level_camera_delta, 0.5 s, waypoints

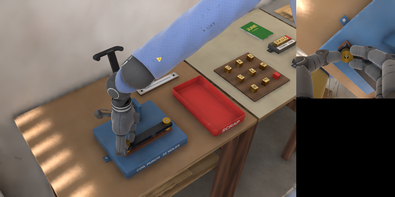R -81 894 680, 1 100 -1, 14 0 99, 16, tips 0 -20 158, 15 18 160, -15 18 160. Camera 1779, -1 71 71, 100 1 0

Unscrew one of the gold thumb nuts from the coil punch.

R501499500499407501504t500497500i500502500m500503500
